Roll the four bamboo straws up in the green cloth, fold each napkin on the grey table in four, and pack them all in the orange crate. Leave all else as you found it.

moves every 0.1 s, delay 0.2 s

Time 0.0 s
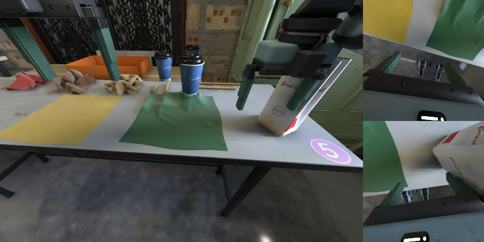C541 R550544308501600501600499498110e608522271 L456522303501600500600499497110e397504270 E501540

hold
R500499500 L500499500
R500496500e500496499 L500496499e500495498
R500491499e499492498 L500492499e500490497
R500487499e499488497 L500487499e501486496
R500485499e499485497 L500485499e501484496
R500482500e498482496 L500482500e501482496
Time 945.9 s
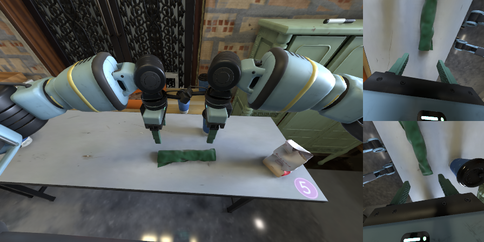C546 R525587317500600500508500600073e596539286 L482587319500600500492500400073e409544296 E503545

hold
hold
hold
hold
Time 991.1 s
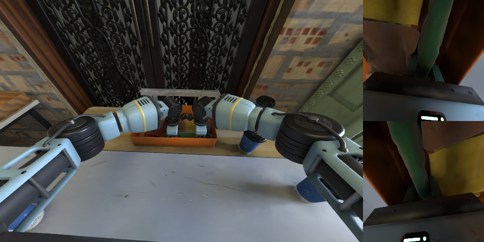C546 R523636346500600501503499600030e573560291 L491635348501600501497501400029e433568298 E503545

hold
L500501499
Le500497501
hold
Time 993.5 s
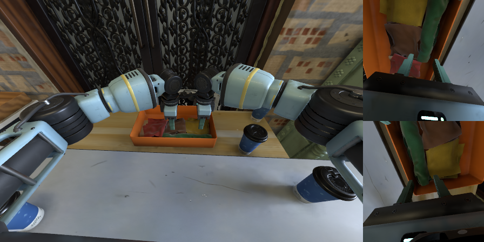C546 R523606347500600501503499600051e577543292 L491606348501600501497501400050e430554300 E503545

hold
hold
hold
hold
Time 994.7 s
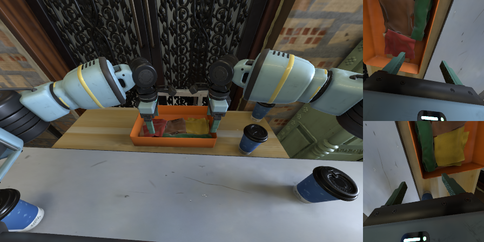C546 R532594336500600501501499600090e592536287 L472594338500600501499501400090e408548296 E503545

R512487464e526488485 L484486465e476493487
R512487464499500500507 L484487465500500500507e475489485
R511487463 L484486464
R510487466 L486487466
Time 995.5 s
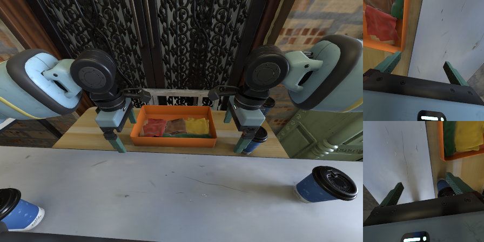C546 R542582310500600500501500600110e611529276 L457582312500600501499501400110e386543284 E503545

L500500499
hold
hold
hold
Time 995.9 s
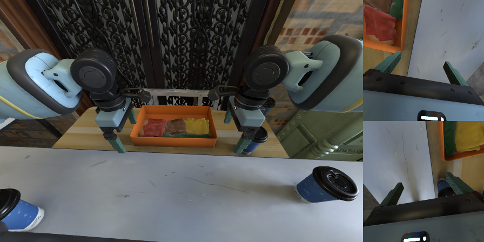C546 R542583309500600500501500600110e611529275 L457582312500600500499500400110e386543284 E503545

hold
hold
hold
hold
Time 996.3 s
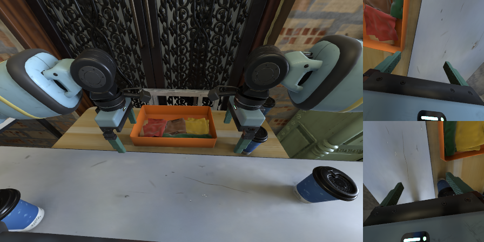C546 R542583309500600500501500600110e611529275 L457582312500600500499500400110e386543284 E503545

hold
hold
hold
hold
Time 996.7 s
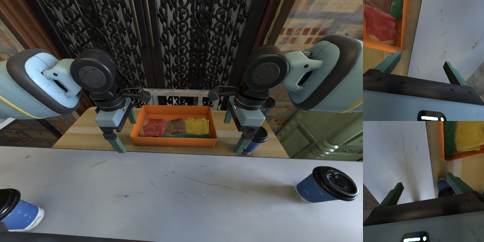C546 R542583309500600500501500600110e611529275 L457582312500600500499500400110e386543284 E503545

hold
hold
hold
hold
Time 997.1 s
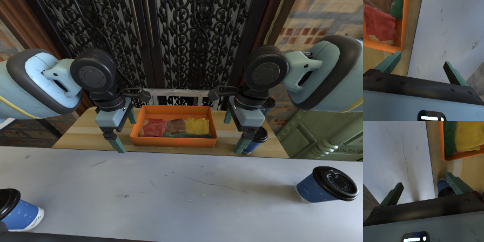C546 R542583309500600500501500600110e611529275 L457582312500600500499500400110e386543284 E503545

done
